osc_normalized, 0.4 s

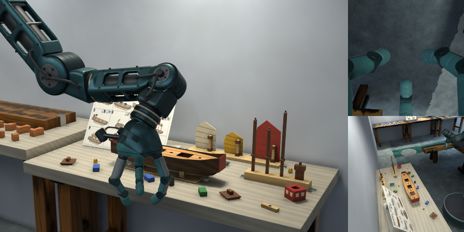R 262 -425 991, 0 0 -100, 100 0 0, 48, tips 0 -33 153, 28 16 152, -28 16 152. Base. Camera -211 -1177 1377, 58 78 -24, 80 -60 0

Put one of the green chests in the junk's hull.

[0.000, 0.000, 0.000, 0.000, 0.000, 0.000, 0.35, 0.000, 0.000, 0.000, 0.000, 0.000, 0.000, 0.000, 0.000, 0.000, 0.594, -0.002, -0.009]
